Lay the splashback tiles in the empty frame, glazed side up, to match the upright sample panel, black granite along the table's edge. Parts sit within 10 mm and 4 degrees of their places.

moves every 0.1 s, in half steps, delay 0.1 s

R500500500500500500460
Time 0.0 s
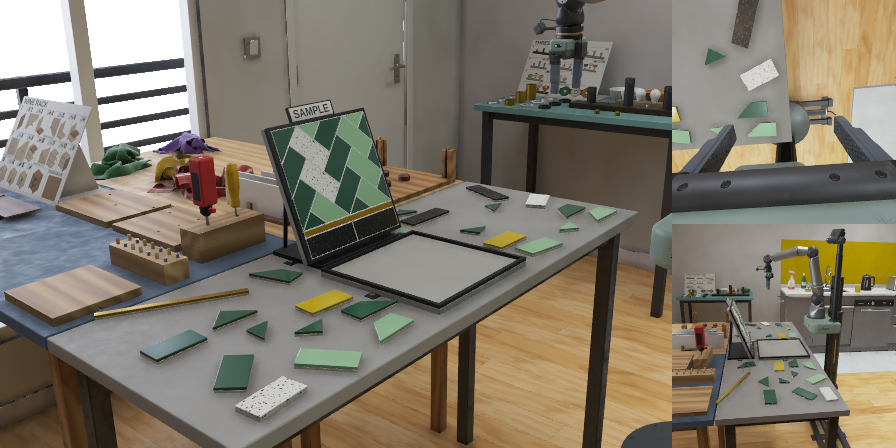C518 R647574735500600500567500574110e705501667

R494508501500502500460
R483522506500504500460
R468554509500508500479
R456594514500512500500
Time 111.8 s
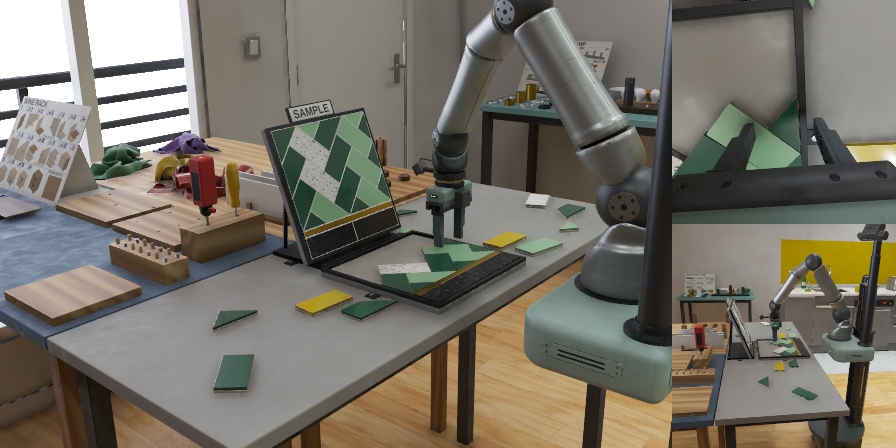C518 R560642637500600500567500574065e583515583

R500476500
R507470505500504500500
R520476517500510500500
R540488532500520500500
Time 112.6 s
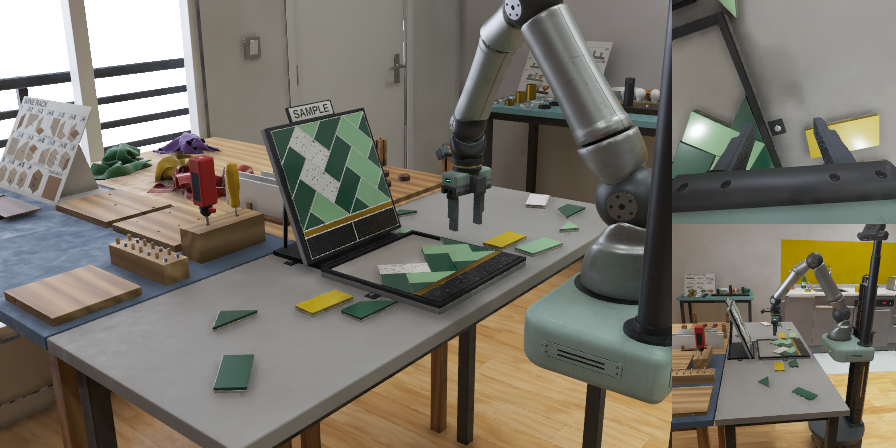C518 R573636648500600500583500556065e588513586

R594500573500550500500
R594500573500550500500e507524550
R594500573500550500500e507528552
R594500573500550500500e512530554
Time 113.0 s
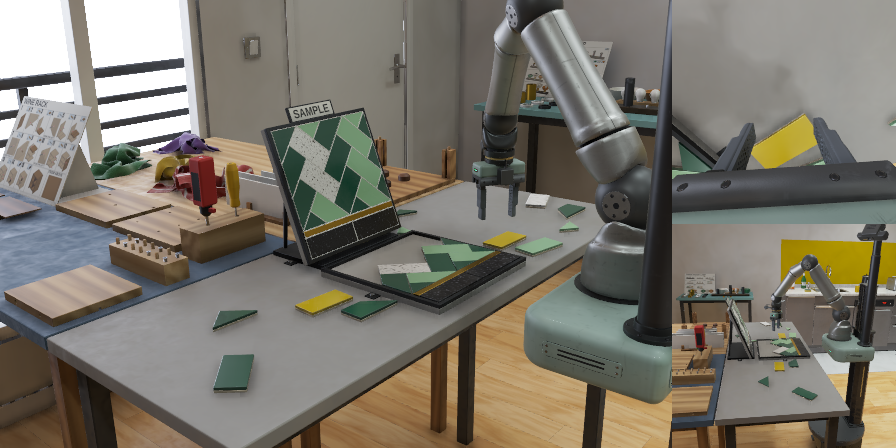C518 R594636663500600500598500521065e591517596

R594500573502550500500e516532557
R594500573502550500500
R594500573500550500500
R594502573500550500500
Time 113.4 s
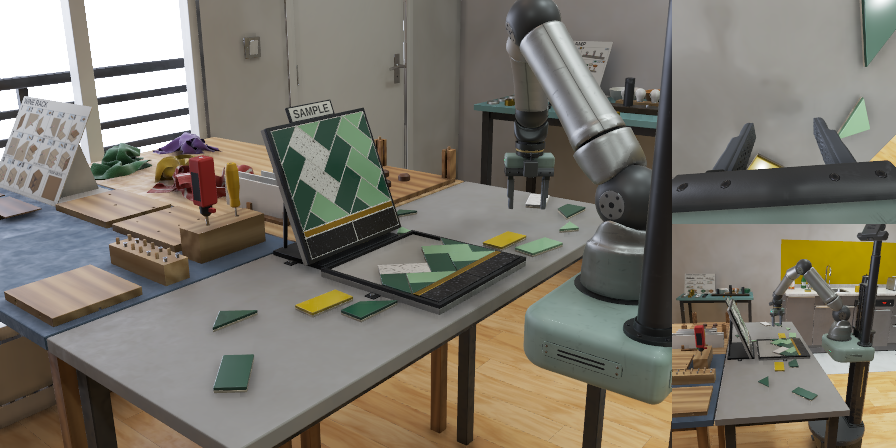C518 R615636680499600500598501482065e594524609

R594504573500548498500
R589510568500546498500
R578518560502542500500
R562520548502532500500
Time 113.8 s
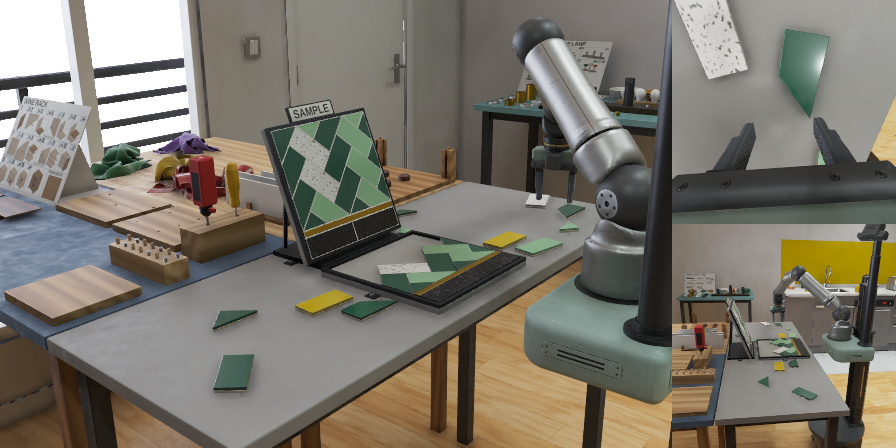C518 R635637695500600499585500448065e601536623

R544518533502522500500
R523518520502512500500
R511522508
R502526502500502498500
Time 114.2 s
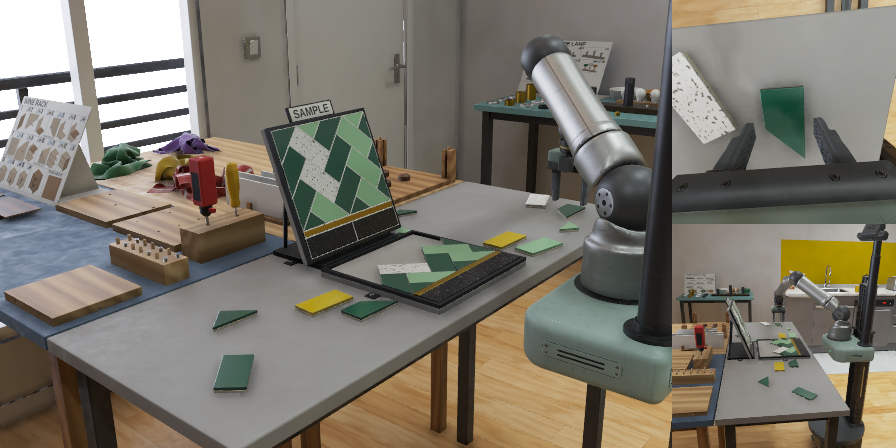C518 R646641703499600500574501433065e607544631

R500520500
R498512498500500500500
hold
hold
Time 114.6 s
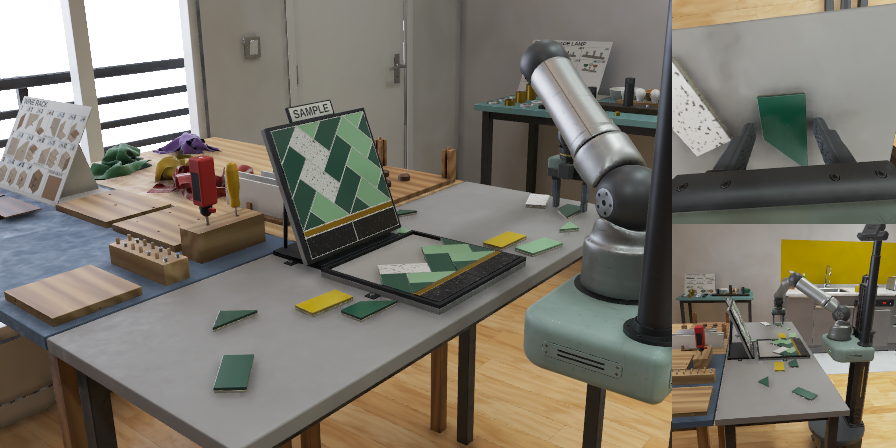C518 R646646703500600500573500432065e607546632

R500500502
hold
R500500500500500500460
R500500500500500500460
R500500500500500500460
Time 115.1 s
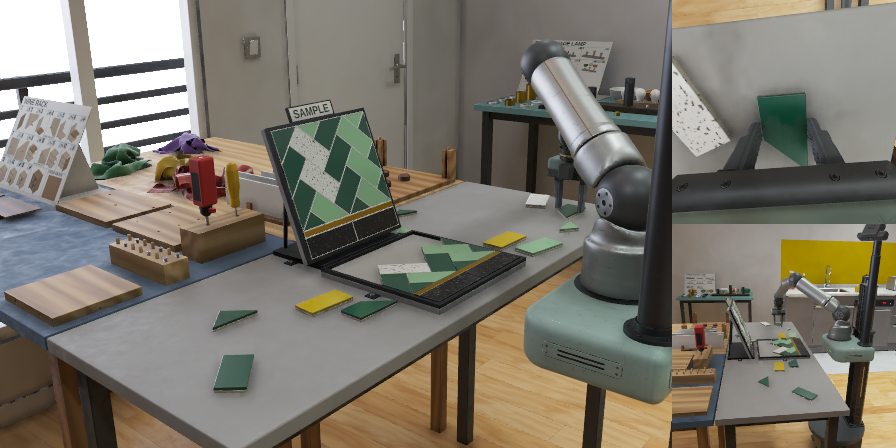C518 R646646703500600500573500432050e607546632

R500500500500500500490
R500490500500500500490e494500499
R500474500500500500490
R491462493500498500500
R479458481500496500500
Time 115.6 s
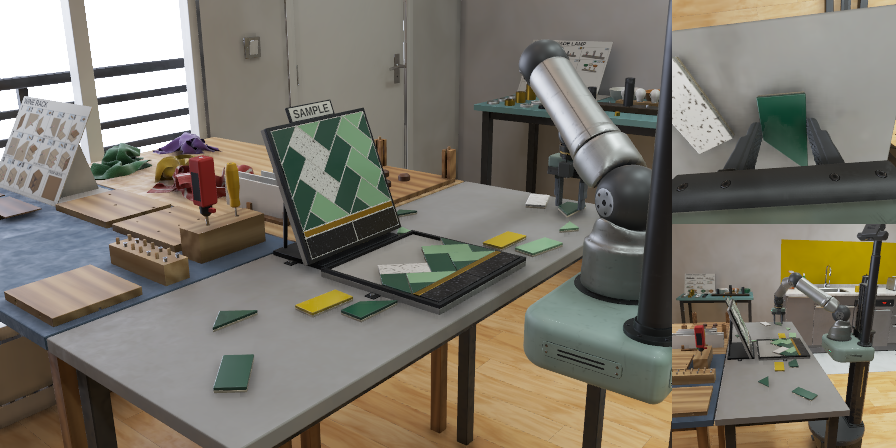C518 R646643703500600500573500432050e606545632

R458464468500492500500
R437478450498488500500
R421490436498486500500
R408496428500486500500
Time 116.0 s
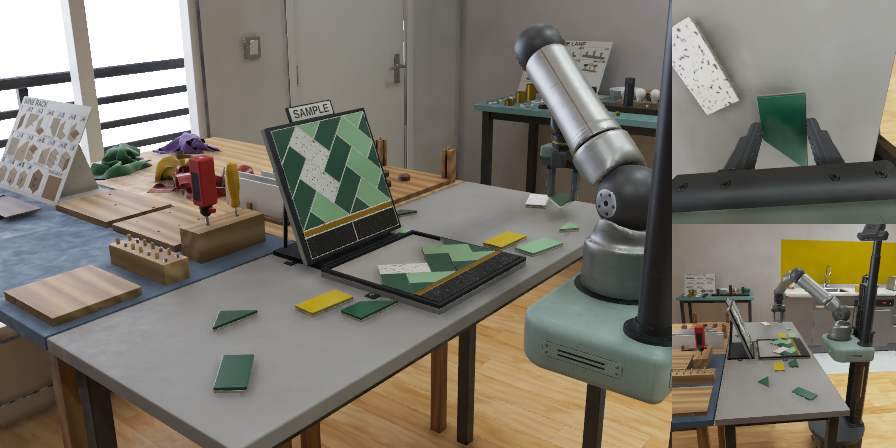C518 R637636696500600500577500437050e601536624

R402498423500484500500e449456432
R401498421498482500500
R403500421498484500500
R403500421500484500500
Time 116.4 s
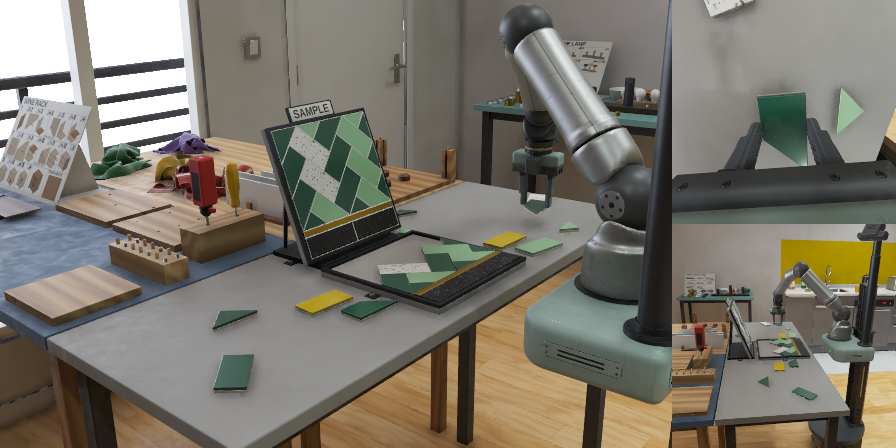C518 R616636679500600500585500447050e590526609

R401500421500482500500
R400500423498484500500
R402500423498484500500
R402498423500482500500e477480434
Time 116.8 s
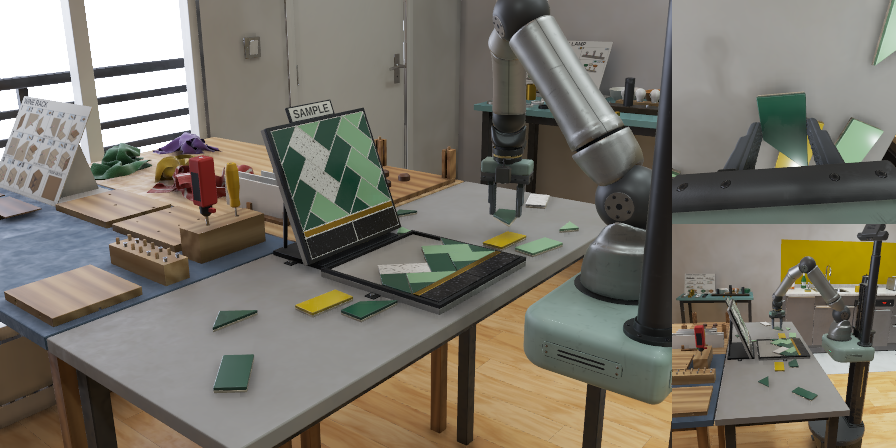C518 R596636664500600501590500457050e584519593

R403498421500482500500e479484434
R401500421500484502500e482488441
R402500423500484502500
R403500421498482500500
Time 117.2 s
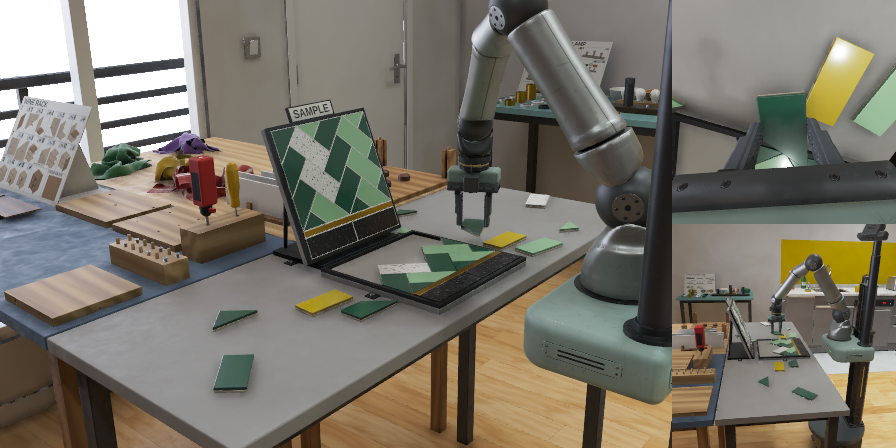C518 R572636645500600501595500470050e580515579

R402500423498482500500
R400498423500484500500
R401498421500484500500
R403500421500482500500
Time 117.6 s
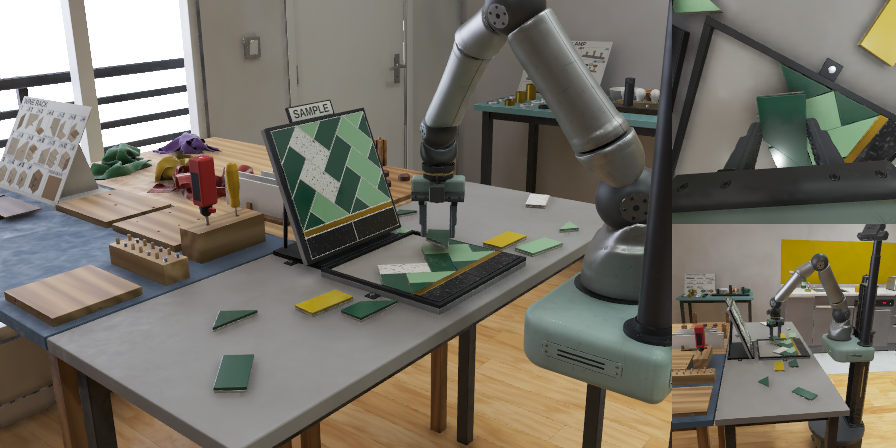C518 R553636630500600500598500481050e576514567

R402500423500482502500
R402500423500484502500e472516455
R408502426500486500500
R417504433500486500500
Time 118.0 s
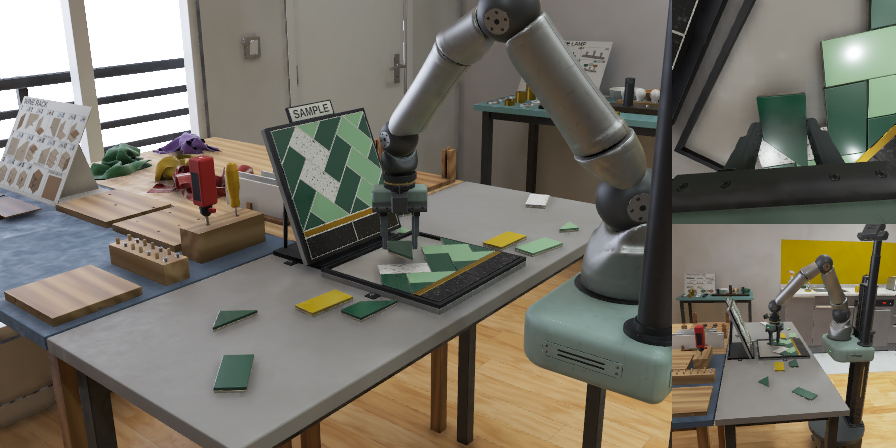C518 R531635612500600500600500494050e571516557

R435508448500488502500
R455512465498492502500
R475510480
R491504493500498500500
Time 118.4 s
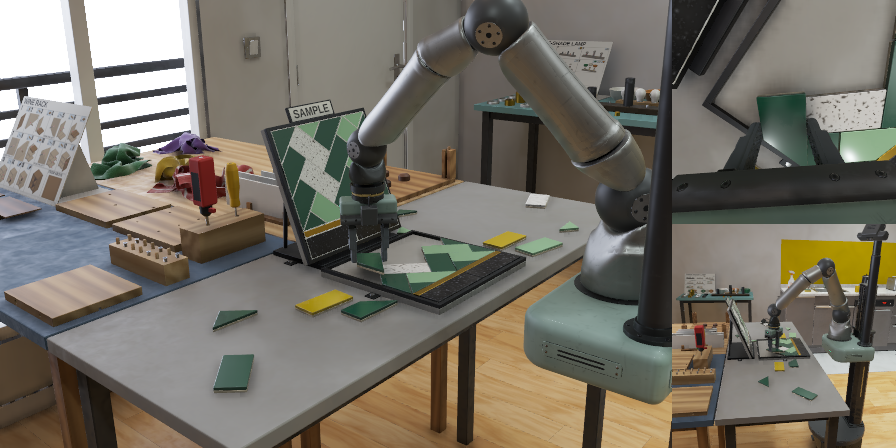C518 R514637598500600500600500504050e565520552

hold
hold
hold
hold
R500506500
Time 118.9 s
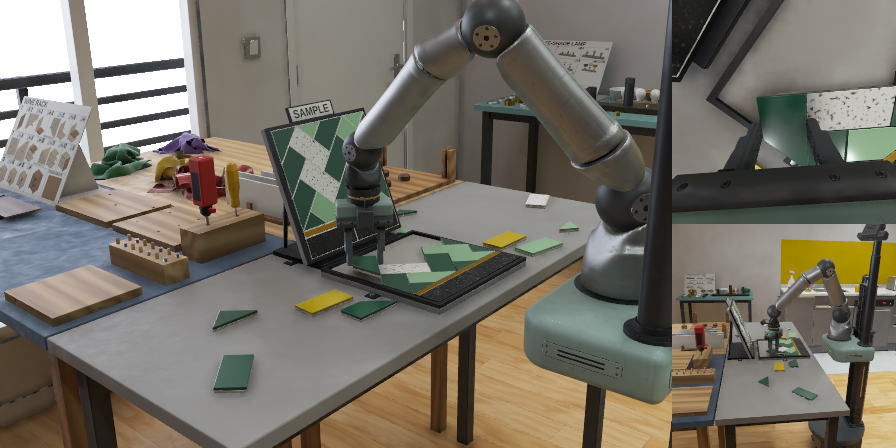C518 R512638597500600500600500505050e565521552

R498514500
R498518502
R500516500
R503510492
